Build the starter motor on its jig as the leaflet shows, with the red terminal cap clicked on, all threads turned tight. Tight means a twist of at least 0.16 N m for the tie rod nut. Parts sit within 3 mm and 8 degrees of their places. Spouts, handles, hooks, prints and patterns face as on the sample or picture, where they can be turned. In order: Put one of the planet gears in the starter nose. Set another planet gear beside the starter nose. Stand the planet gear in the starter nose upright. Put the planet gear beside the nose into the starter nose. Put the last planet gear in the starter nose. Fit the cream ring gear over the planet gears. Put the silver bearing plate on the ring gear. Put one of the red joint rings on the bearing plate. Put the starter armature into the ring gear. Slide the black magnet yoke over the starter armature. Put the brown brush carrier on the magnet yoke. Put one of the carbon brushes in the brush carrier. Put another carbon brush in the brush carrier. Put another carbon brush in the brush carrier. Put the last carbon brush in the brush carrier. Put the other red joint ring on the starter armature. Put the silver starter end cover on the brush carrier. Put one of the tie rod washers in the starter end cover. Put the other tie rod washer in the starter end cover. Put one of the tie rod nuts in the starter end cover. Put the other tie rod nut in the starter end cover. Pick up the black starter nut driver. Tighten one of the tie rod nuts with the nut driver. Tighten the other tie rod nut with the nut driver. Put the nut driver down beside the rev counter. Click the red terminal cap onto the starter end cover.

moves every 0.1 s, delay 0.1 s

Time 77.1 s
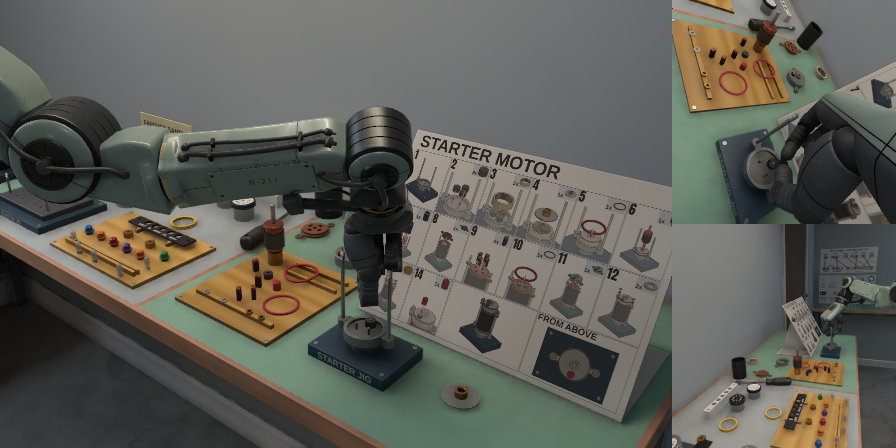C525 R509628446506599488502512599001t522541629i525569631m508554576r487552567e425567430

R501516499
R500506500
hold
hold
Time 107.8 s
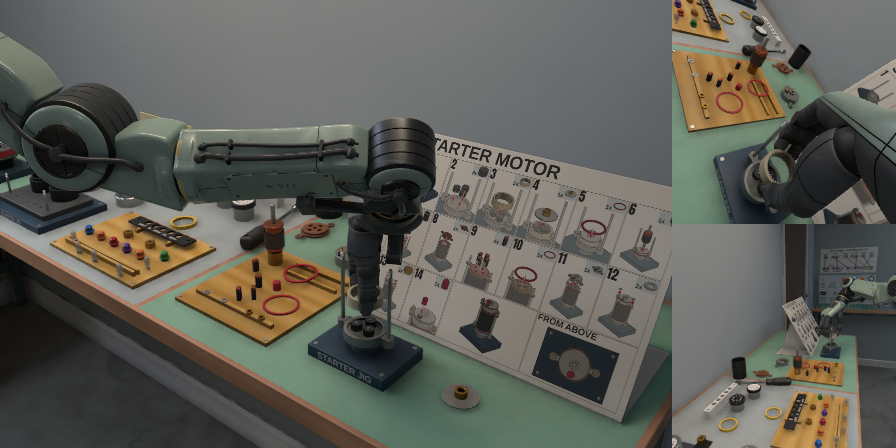C525 R508626447496600501500499600041t520526648i531586650m508586649r487552567e430562427

R500509500
hold
R500500500
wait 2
R500502500499500501500
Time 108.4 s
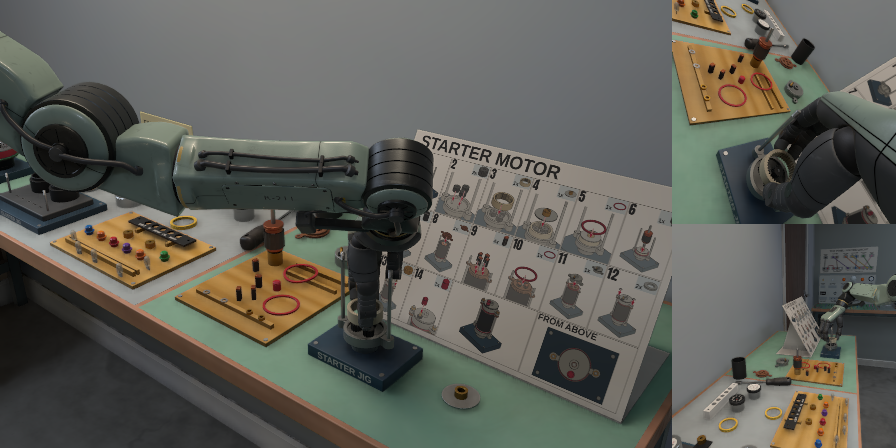C525 R508628447497600500500500600041t520526648i531586650m508586649r487552567e430562427

R500505500
R500506500499500501500
R500507500t500511498
R501508500
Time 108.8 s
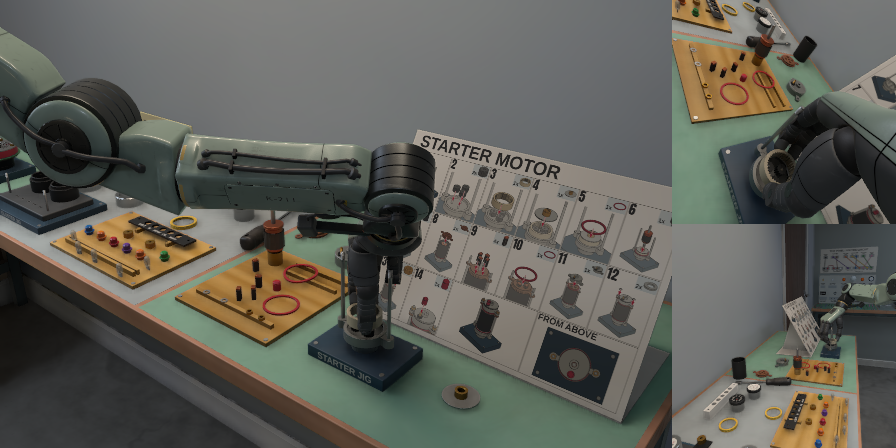C525 R508630447495600499500501600041t520526648i531586650m508586649r487552567e431561427

R500508500
R500505500
hold
hold
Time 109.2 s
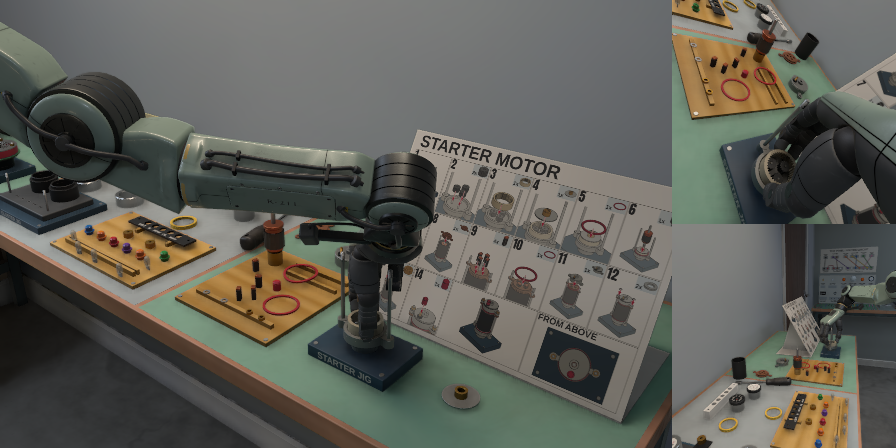C525 R508633447495600499500501600041t520525648i531586650m508586649r487552567e433559427

R500498500
R499493500
R499490500
R500490500
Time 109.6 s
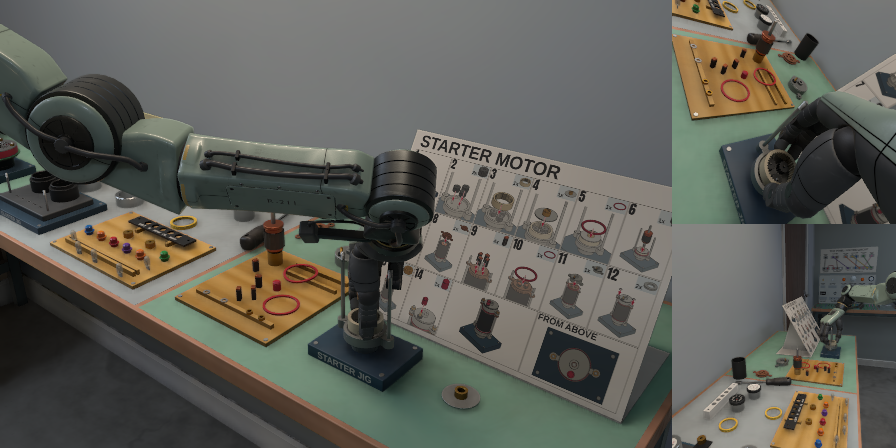C525 R508631447495600499500501600041t520526648i531586650m508586649r487552567e431561427

R500493500
hold
hold
R500503501
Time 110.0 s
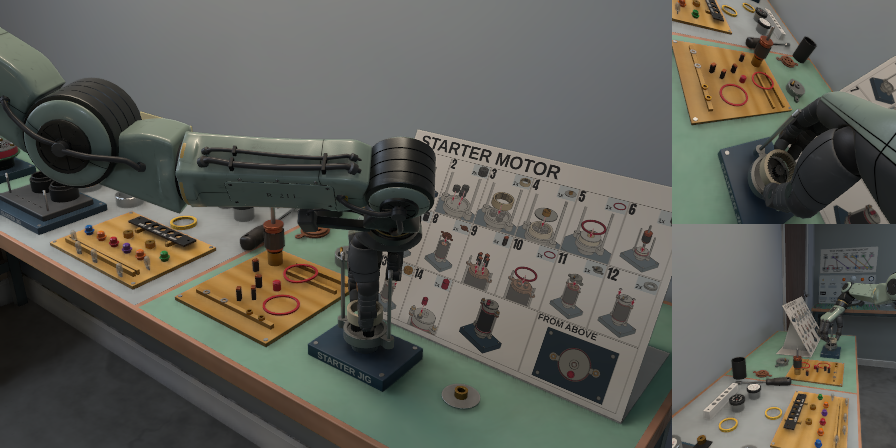C525 R508629447495600499500501600041t520526648i531586650m508586649r487552567e431561427

R500505501499500500500
R500507501
R501507500
R500508500
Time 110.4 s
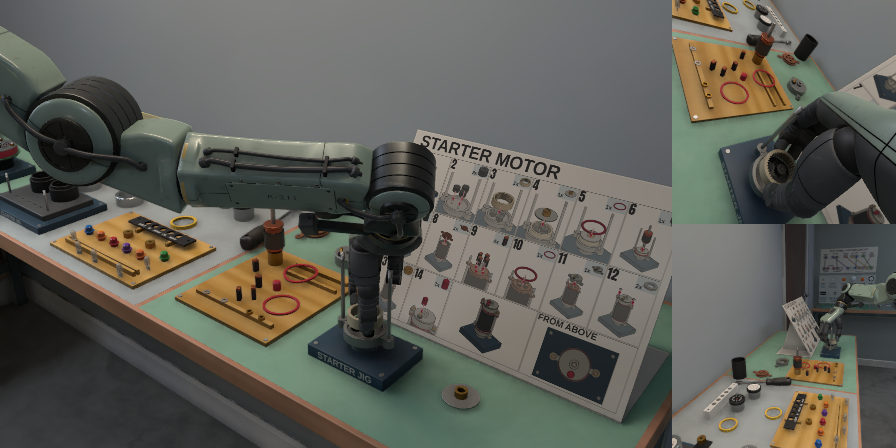C525 R508631448495600498500502600041t520526648i531586650m508586649r487552567e432560428

R500508500
hold
hold
R500499500
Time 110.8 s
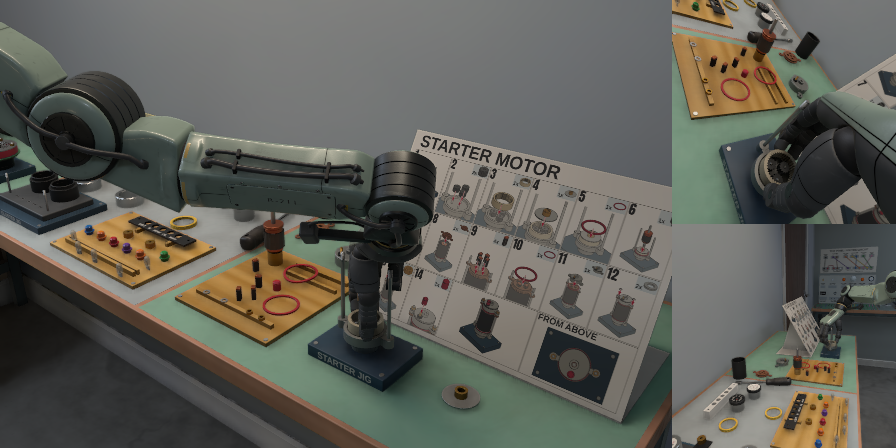C525 R508633448496600498500502600041t520525648i531585650m508585649r487552567e432560428

R500494499
R499491500
R499490500
R499493500
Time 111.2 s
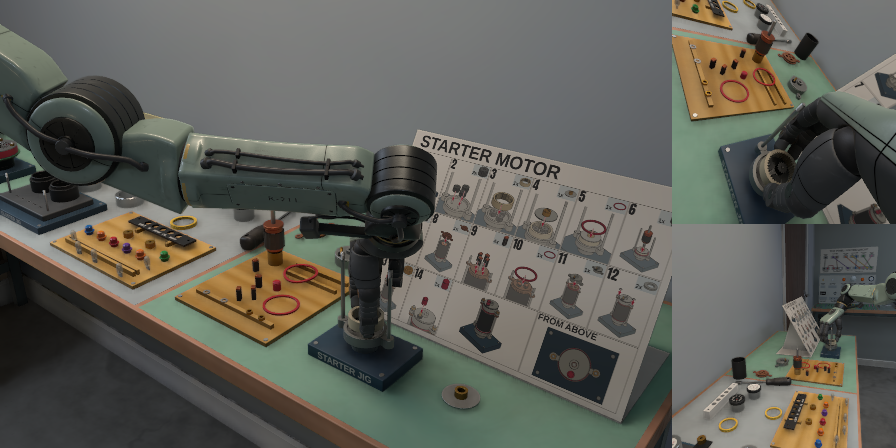C525 R508630448495600498500502600041t520525648i531585650m508586649r487552567e431561428

hold
hold
hold
R501502500
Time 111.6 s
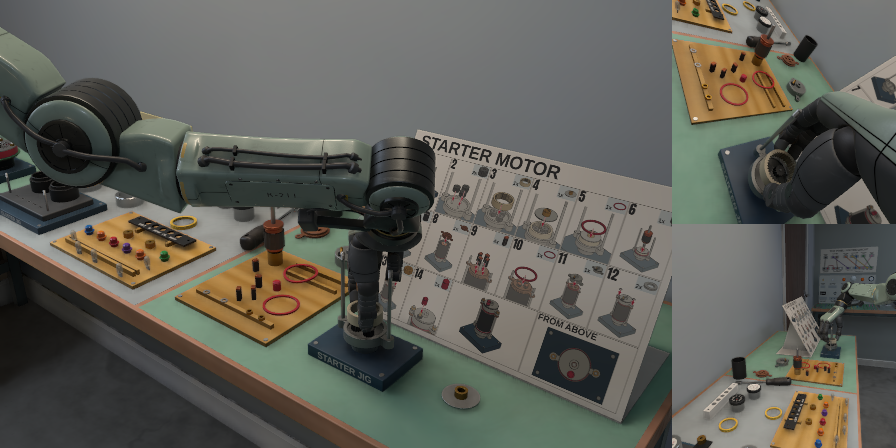C525 R508629447495600498500502600041t520525648i531585650m508586649r487552567e431561428

R500505501500500499500
R500506501
R500508500
R500508500
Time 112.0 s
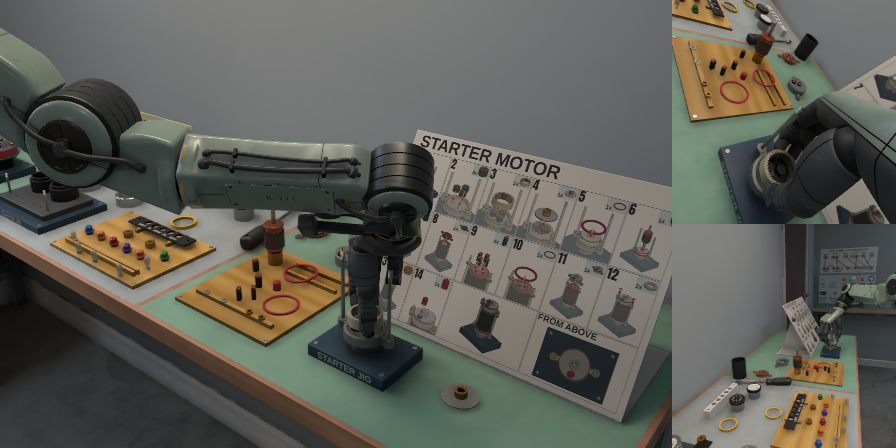C525 R508631448496600498500502600041t520525648i531585650m508586649r487552567e432561428

R500507500
R500504500
hold
hold
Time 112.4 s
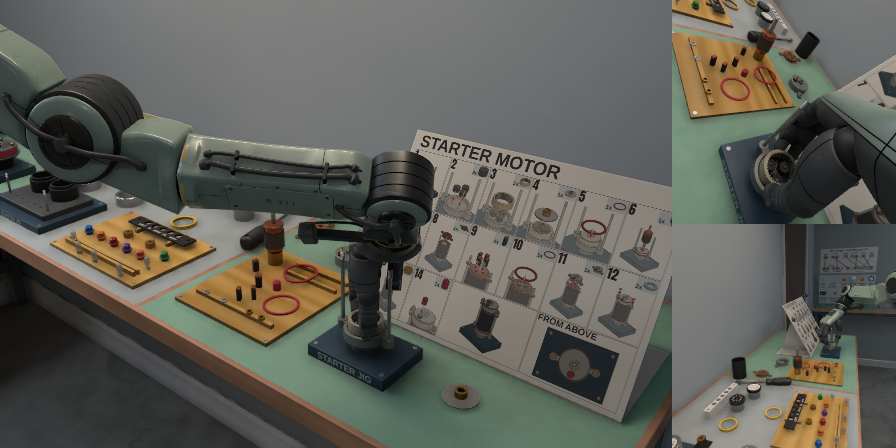C525 R508633448496600498500502600041t520525648i531585650m508585649r487552567e432560428

R500499500
R500494499
R500491500
R500490500
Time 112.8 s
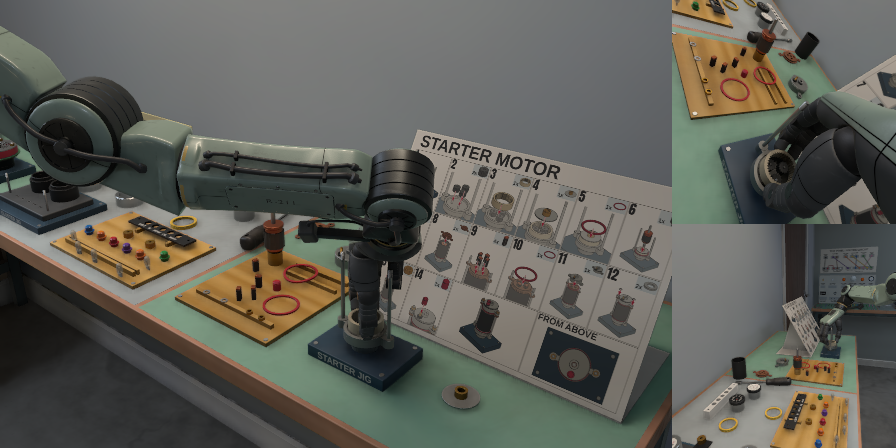C525 R508631448496600498500502600041t520525648i531585650m508586649r487552567e431561428

R499494500
hold
R500500500
hold
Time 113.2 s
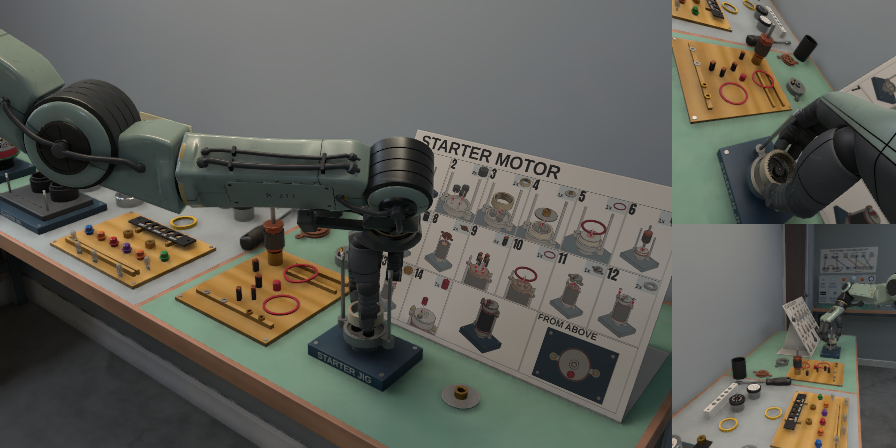C525 R508629448496600498500502600041t520525648i531585650m508586649r487552567e431562428

hold
R500502500501500500500
R500504500502500499500
R500505499502500498500
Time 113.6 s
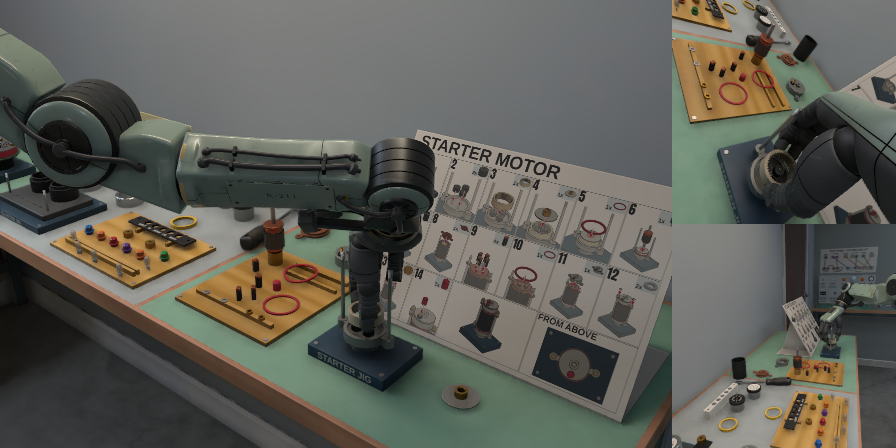C525 R508630448496600499500501600041t520525648i531585650m508586649r487552567e431561428

R500506499
R499507499
R500506500
hold
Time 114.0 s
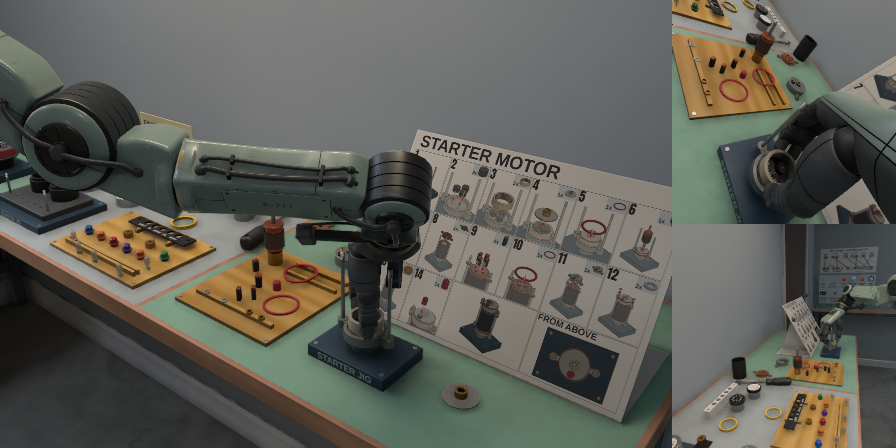C525 R508633447498600500500500600041t520525648i531585650m508586649r487552567e431562427

hold
hold
Rt501508499i500496499m500497500
Rt500502500i500499500m500499500
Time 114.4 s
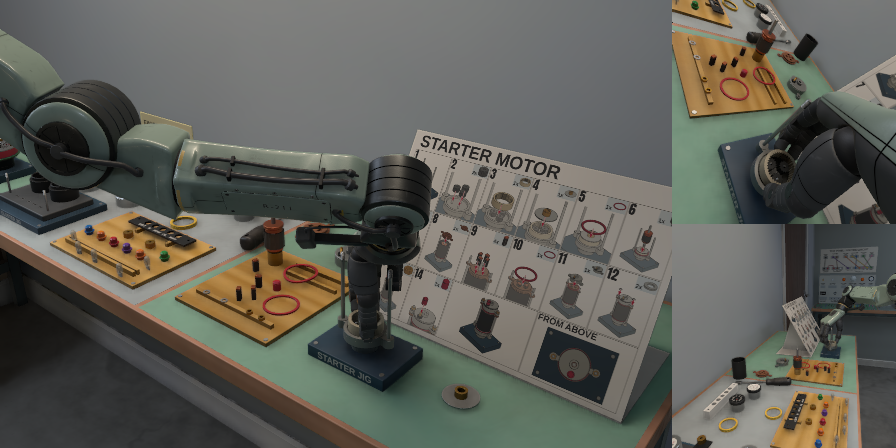C525 R508633448498600500500500600041t520525648i531585650m508586649r487552567e431562427

Rt500499500i500501500m500501500
R500501500
Ri500501500m500501500
Rt500499500i500501500m500502500
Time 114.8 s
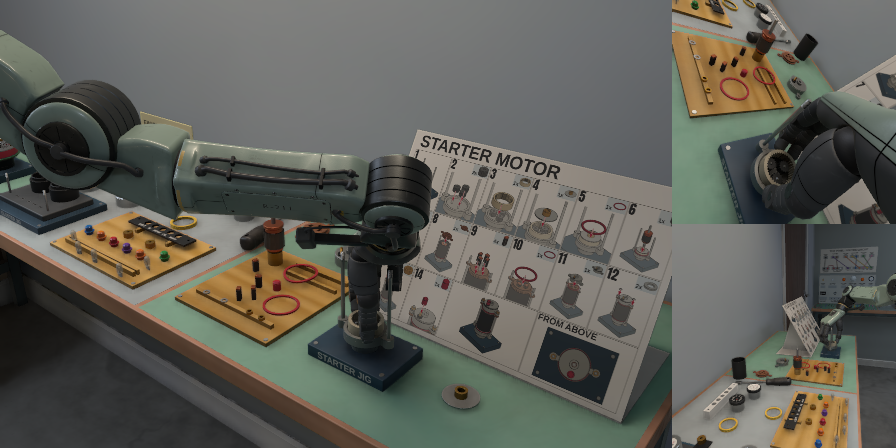C525 R508633447498600500500500600045t520523649i531587650m508586649r487552567e431562427

Rt500498500i500503500m500503500
Rm500504500
hold
Rr500499502
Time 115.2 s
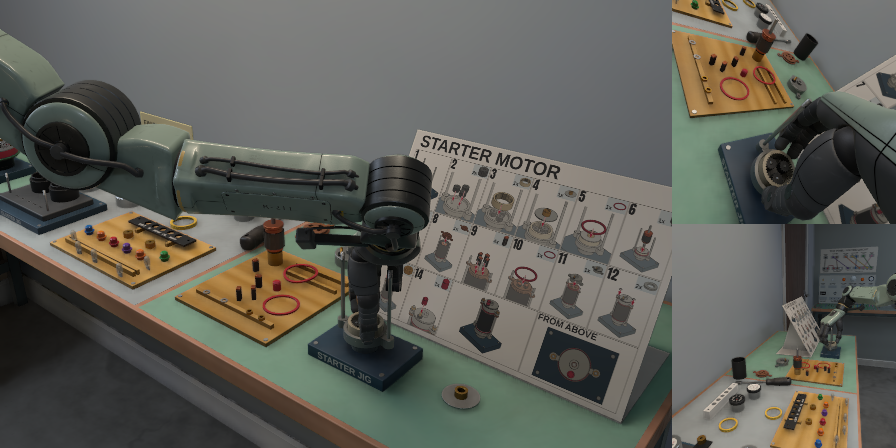C525 R508633447498600500500500600049t520522649i531589650m508590649r487552567e431562427

Ri500501500r500498506
Rm500500501r500499507
Rr500499507
Rr500499506
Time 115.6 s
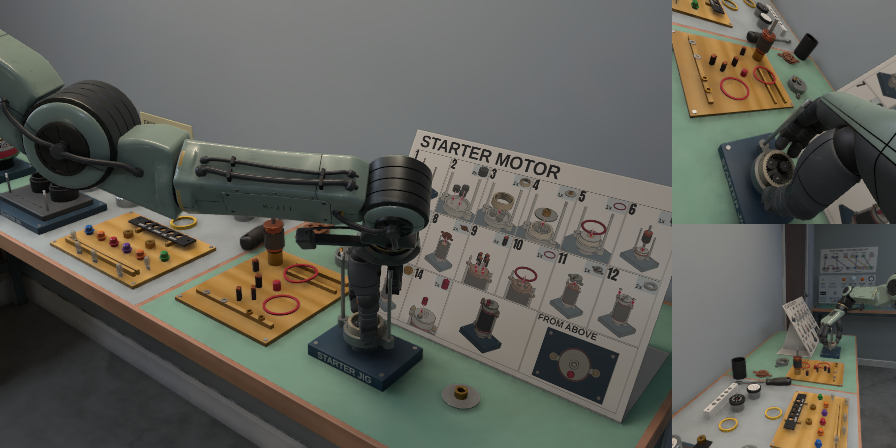C525 R508633448498600500500500600050t520521649i531590650m508591650r487550574e431562427

Rr500499505
R500498500
R500492500
R499485500
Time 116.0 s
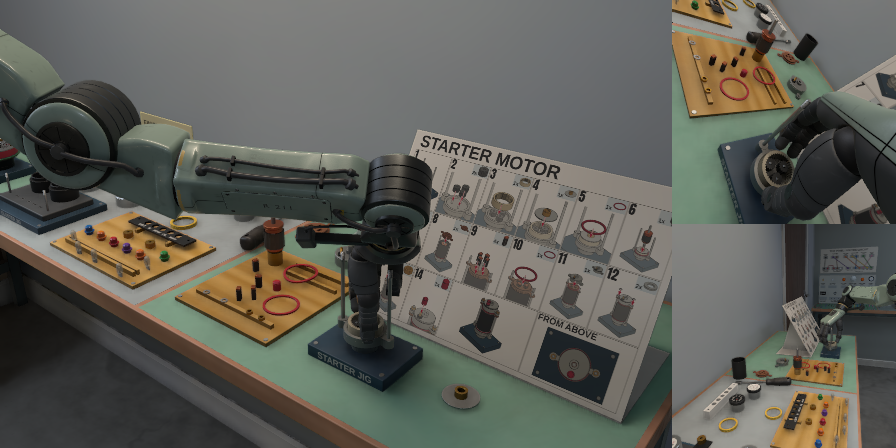C525 R508632448498600500500500600050t520521649i531590650m508591650r487549579e431562427

R499474500
R500465500
R500459500
R500460500
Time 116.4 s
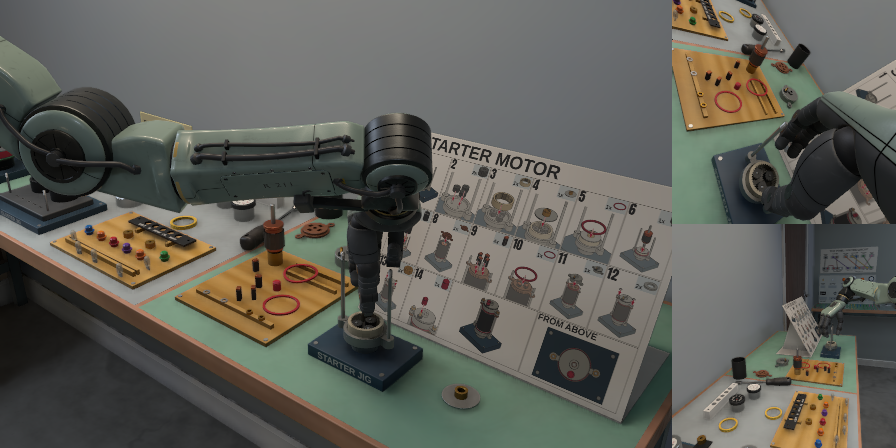C525 R508617447498600500500500600050t520521649i531590650m508591650r487549579e429564427

R500469500
R500480500
R500491500
hold
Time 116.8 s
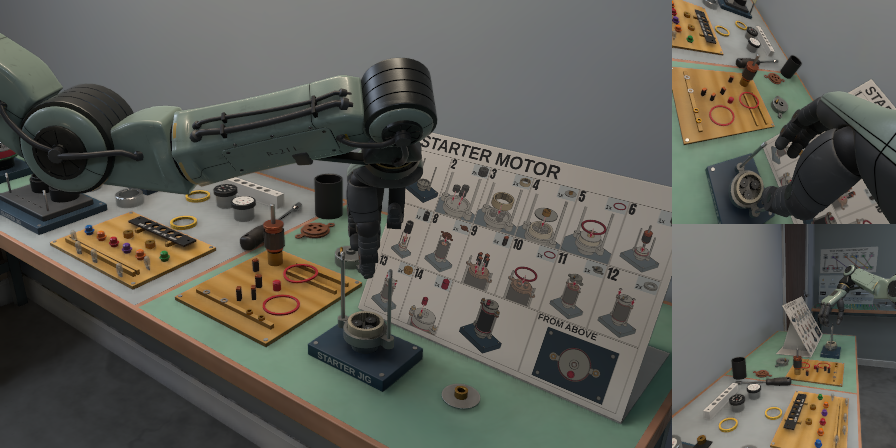C525 R508608447498600500500500600050t520521649i531590650m508591650r487549579e430563427

R500500500
hold
Ri500501500
Rt500496501i499507502m500494497
Rt499485502i495515502m498475483
Rt500478501i494523501m499468463
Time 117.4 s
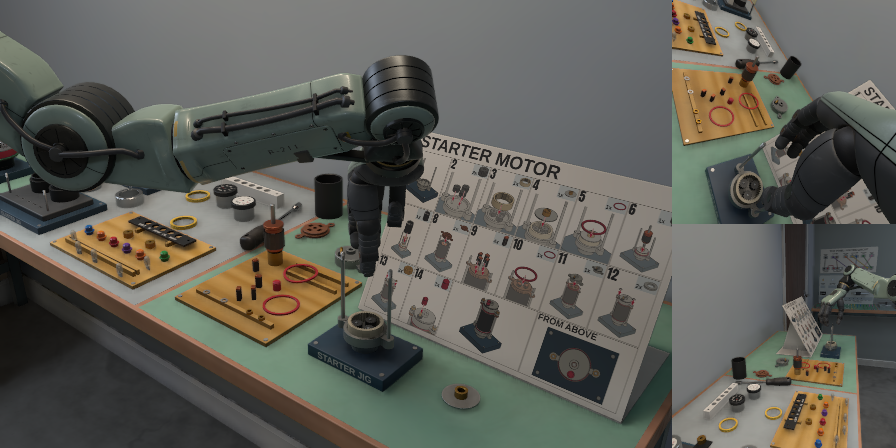C525 R508607447498600500500500600052t520520649i531593650m508589649r487549579e430562427

Rt501476499i494526497m501472448
Rt501480497i493518496m502486464
Rm501498482
Ri497503499m500499493
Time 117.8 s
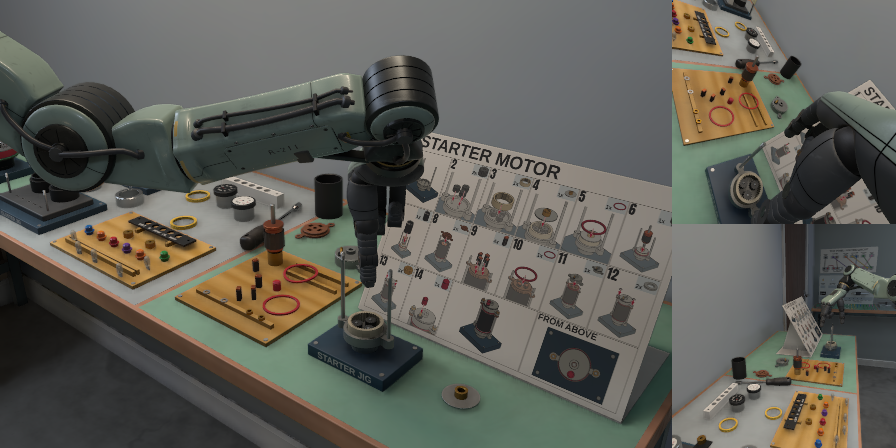C525 R508608447498600500500500600076t520493649i523622649m508553597r487549579e430562427

Rm500500495
hold
Rt500506501i500493502m500500499
R502500499500503500500t500509501i500489502
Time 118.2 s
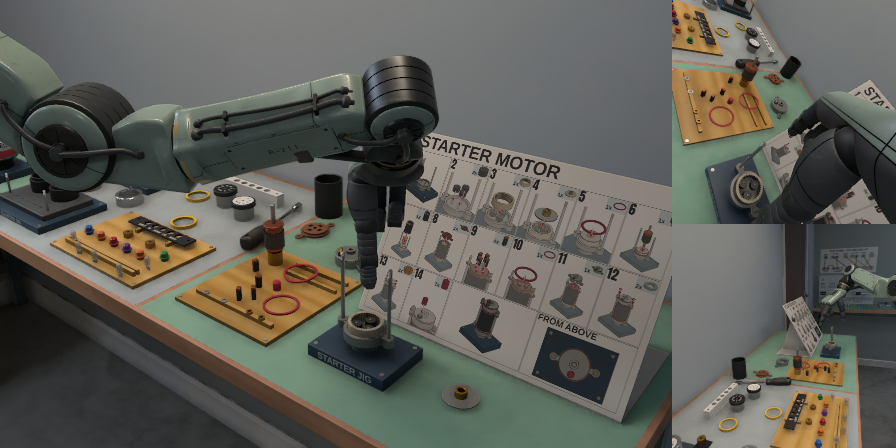C525 R508608447498600500500500600082t520488648i520625648m508552590r487549579e431562427

R505501497500506499500t499512501i499487501
R509503493500511499500t499511500i499489500
R511504491500515500500t500511500i500490500
R513504490500517500500t500510500i500490498
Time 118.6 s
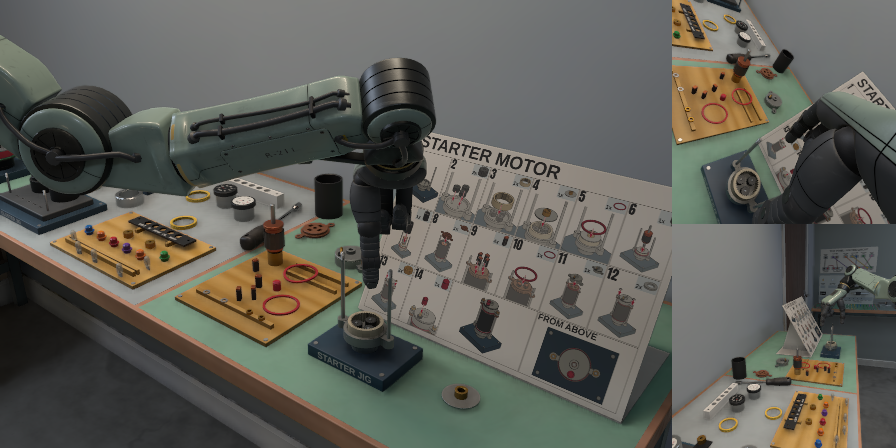C525 R511608446498600500509500600062t519500649i519610650m508552590r487549579e430563426

R514505490500517499500t500509497i500489492
R514507490500518499500t500510490i501490487
R514508489500518499500t501511484i502491484
R514509489500518499500t502509483i502492488
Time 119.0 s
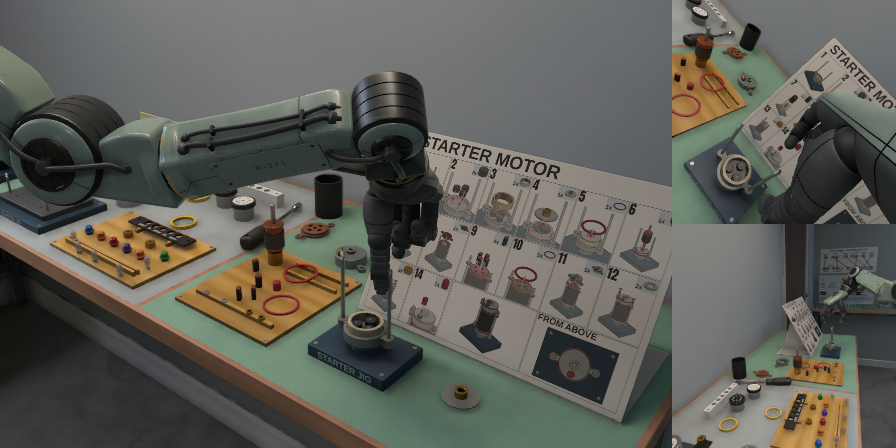C525 R517611441498600501538500592038t520516642i520593639m508552590r487549579e427566424

R514510489500518499500t502508489i502491494
R514512490499518499500t501508496i501491499
R514514490499518499500t501510499i501495500
R514515490499518499500i501495500
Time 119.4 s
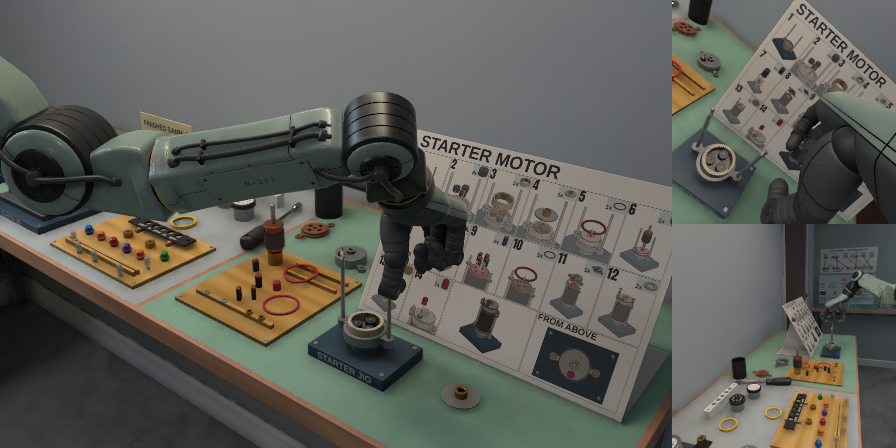C525 R524616436499600501562500578021t522527629i523582631m508552590r487549579e425569424

R514515489500518499500t500505500
R514516489500518499500t499500500
R514518489499518499500t499500500
R514520490499518499500t500497500i500499500
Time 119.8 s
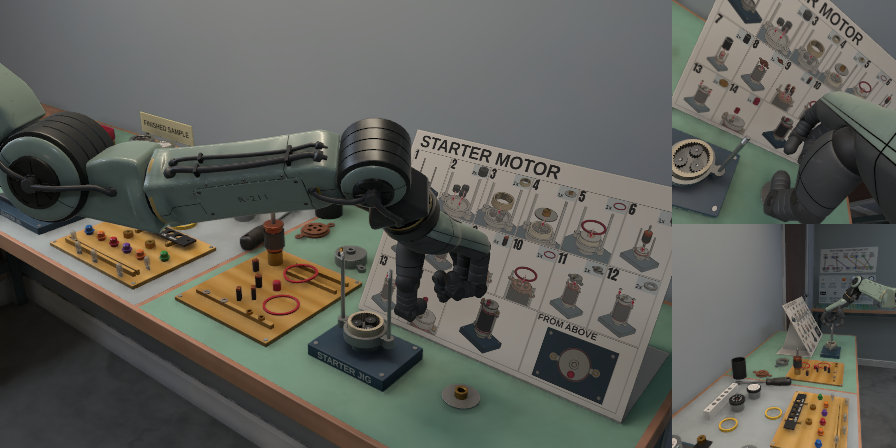C525 R530623431500600501581500558014t522533629i524579631m508552590r487549579e424570424

R513521491499518499500t500501499i500497499m500500499r500500499
R513521491499517499500t501502500i499500500m500500501r500500501
R512520491499516499500t500503499i500499499m500500499r500499500
R509515493499513499500t500501500i500501500m500500501r500500501
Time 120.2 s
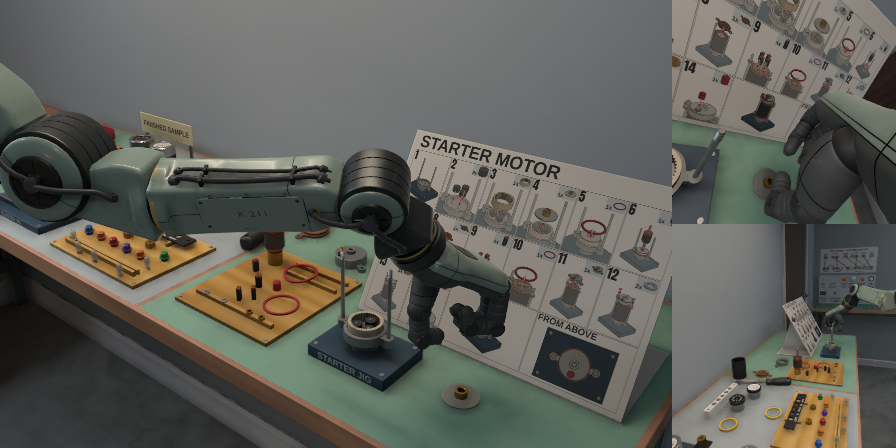C525 R535631427500600501593500537013t522533628i523577630m508552589r487549579e424570425

R506510495499508500500
R504505498499504500500
hold
hold
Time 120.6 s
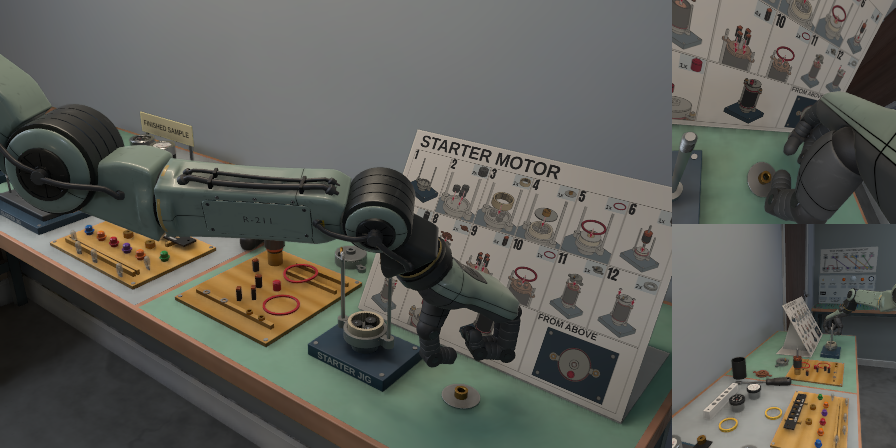C525 R539636425500600500597500524012t522534628i523578630m508552590r487549580e426568426

R499500500
hold
R500507499
R500516499
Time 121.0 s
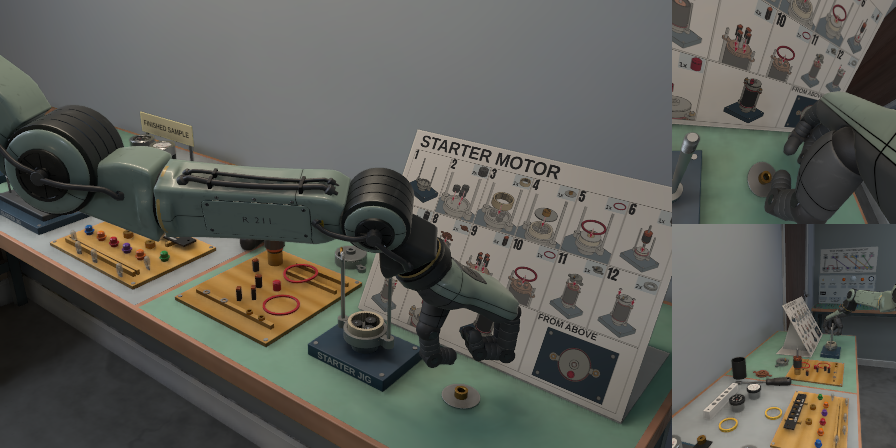C525 R538636425500600500597500524012t522534628i523578630m508552590r487549580e426568426

R500521499
R500521499
R500517499
R500512500
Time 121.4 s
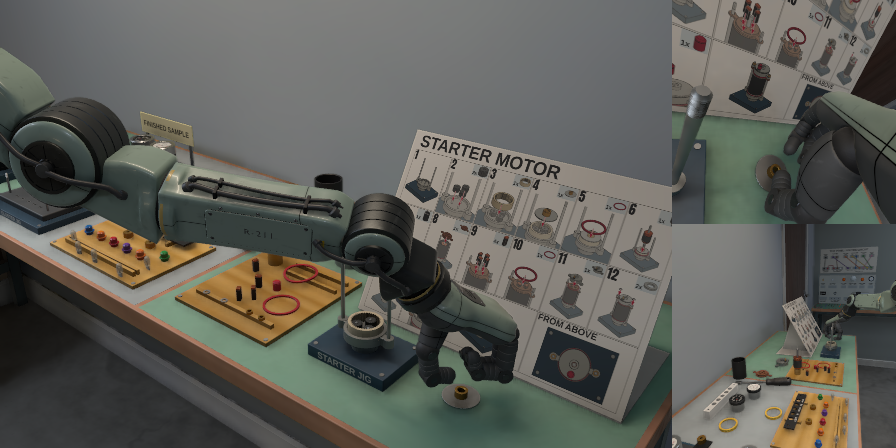C525 R538644424500600500597500524012t522534628i523578630m508552590r487549580e428565425

R500506500
R500502500
R500500500
hold
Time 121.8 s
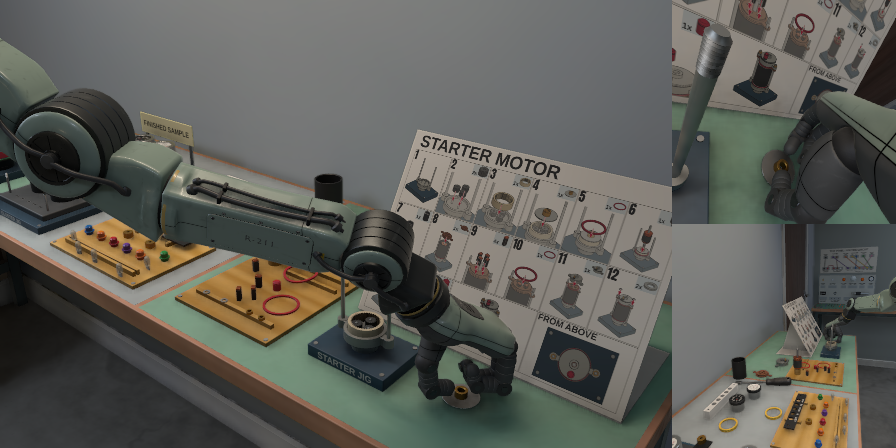C525 R538647424500600500597500524012t522534628i523578630m508552590r487549580e429563425

Rt500501500i500499500
Rt500505500i500496500
hold
Ri500496500
Ri500496500
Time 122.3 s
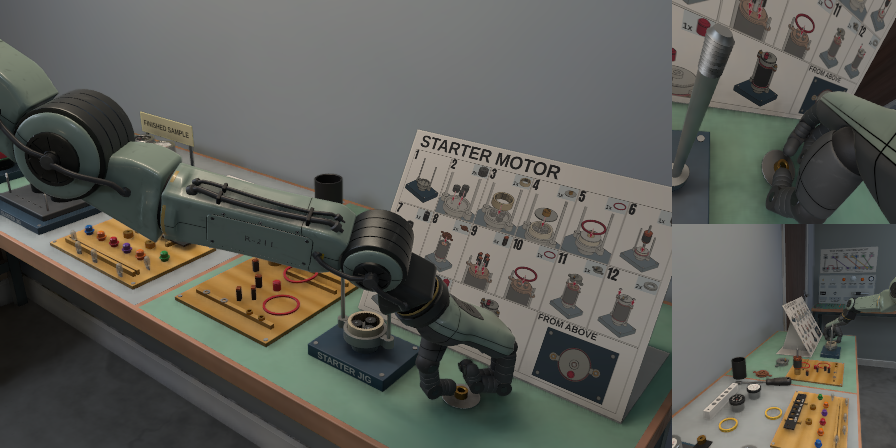C525 R538647424500600500597500524006t522538628i524575630m508552590r487549580e429564425

Rt500501500i500496500
Rt500502500i501495500
Rt500503500i501495500
Rt500504500i501495500
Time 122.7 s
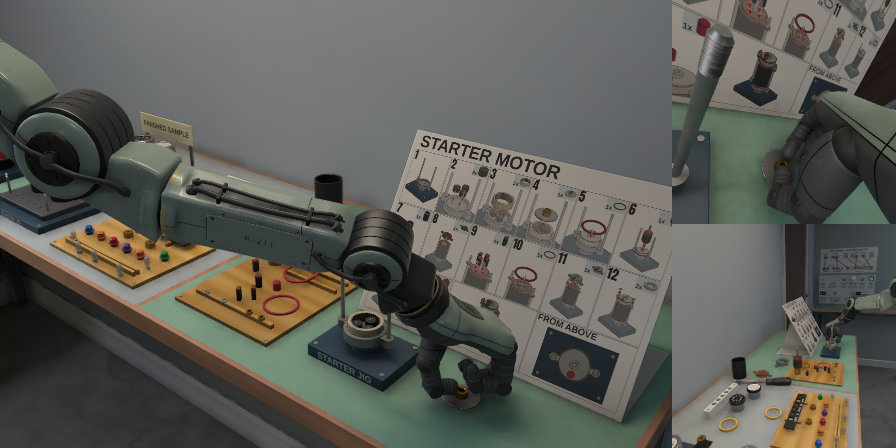C525 R538647424500600500597500524002t522540629i524570631m508552590r487549580e429564425

Rt500501499i500499499m500500499r500500499
Rt501503497i500497497m500500496r500500496
Rt501504497
Rt501505498i501495498m500500496r500500496
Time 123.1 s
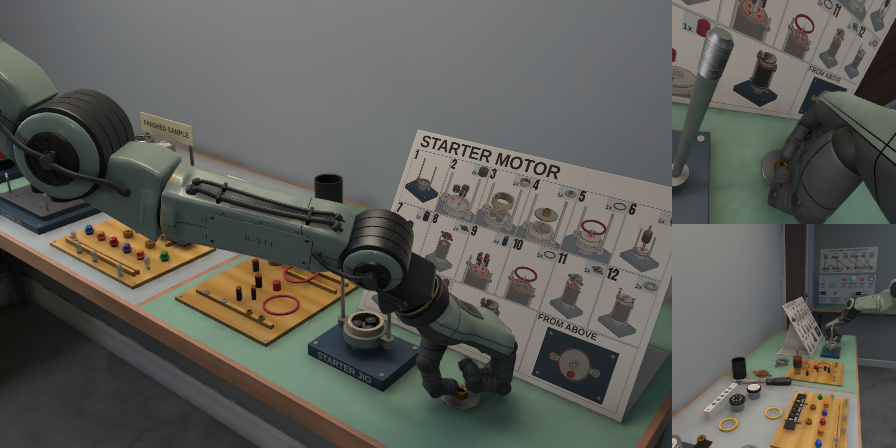C525 R538647424500600500597500524002t522540629i524569631m508552589r487549578e429564425

Rm500500496r500500497
Rm500500496r500500497
Rm500500496r500500497
Rm500500496r500501497
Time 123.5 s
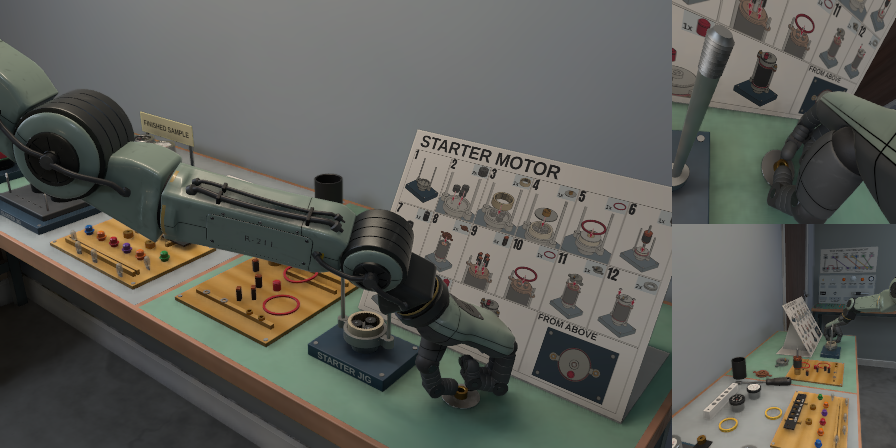C525 R538647424500600500597500524002t522540629i525569631m508552583r487549574e429564425

hold
Rm500500496r500501497
hold
Rm500501497r500501497
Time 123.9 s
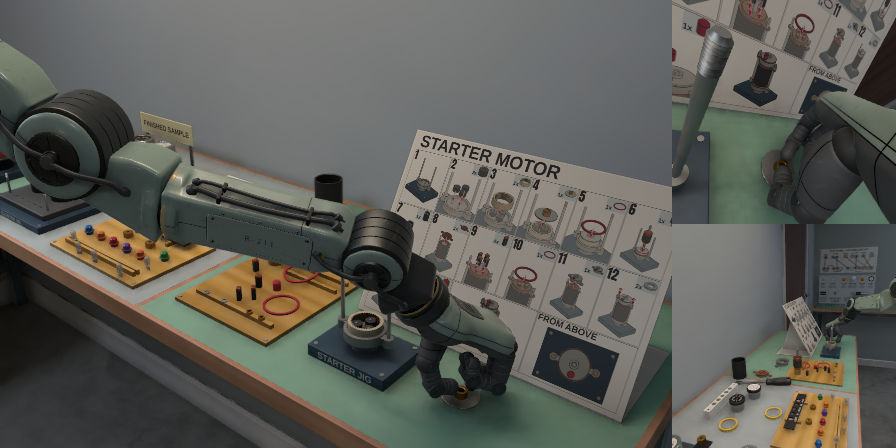C525 R538647424500600500597500524002t522540629i525569631m508553578r487550570e429564425

hold
hold
R500491500
R499481501500499500500
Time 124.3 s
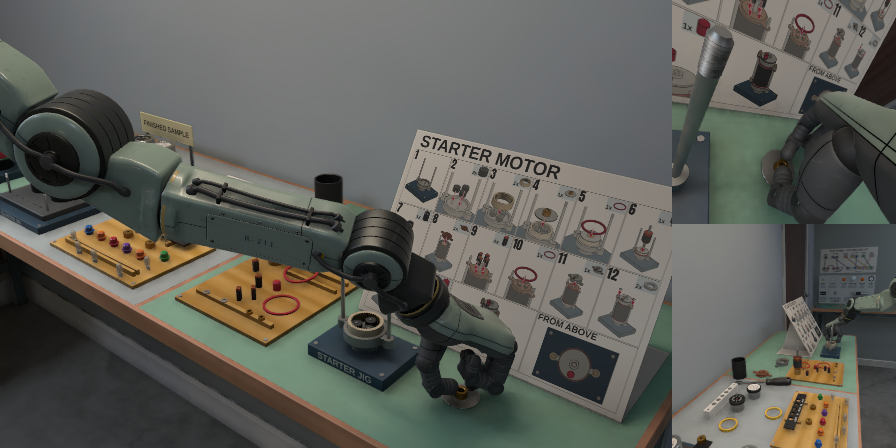C525 R538647424500600500597500524003t522540629i525569631m508554576r487551568e429564425

R496470503500496500500
R493462505500492500500
R492456507501489500500
R490453509501487501500
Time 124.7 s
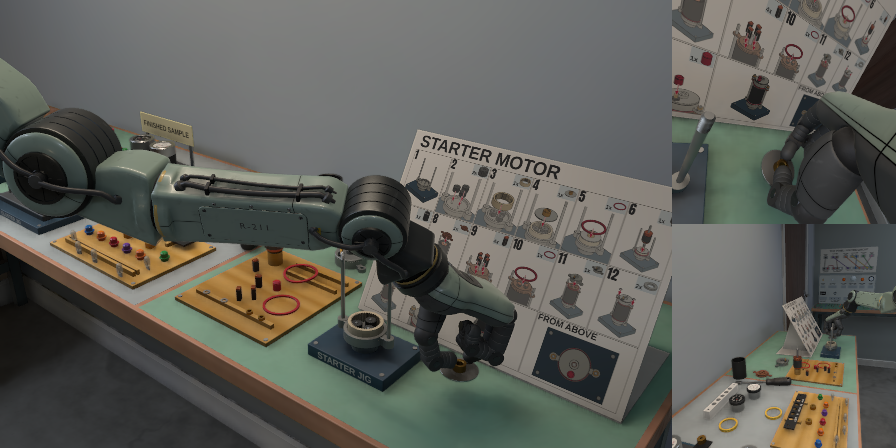C525 R537635425501600499595499530003t522540629i525569631m508554576r487551567e424570425

R489452509500486501500
R489451509500485501500
R487452510501483501500
R486455512501482501500
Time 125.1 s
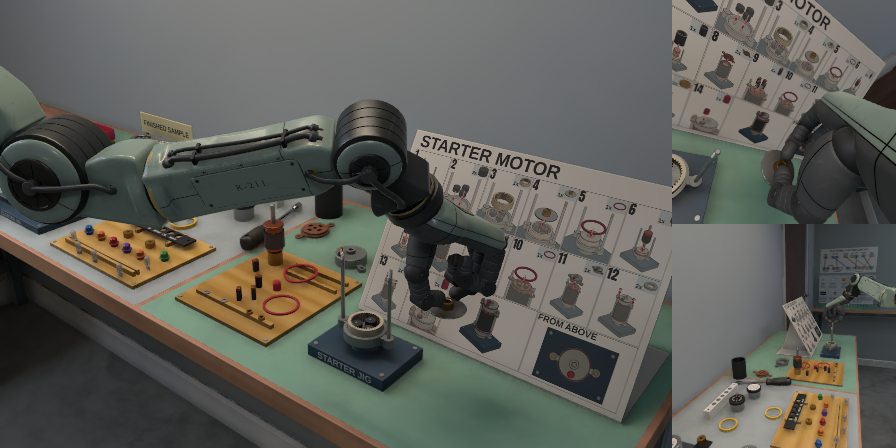C525 R532612430501600499586499552003t522540629i525569631m508554576r487551567e424569424

R486460512500481501500
R486463512500481501500
R485470513501481501500
R485476513501480501500
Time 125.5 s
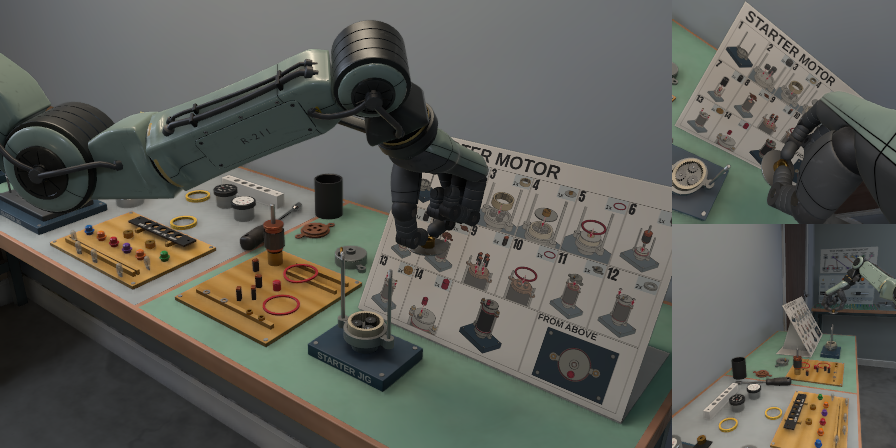C525 R525595435502600499568499573003t522540629i525569631m508554576r487551567e428565424

R485484512501480501500
R486490512500481501500
R485497513500481501500
R485502513501481501500
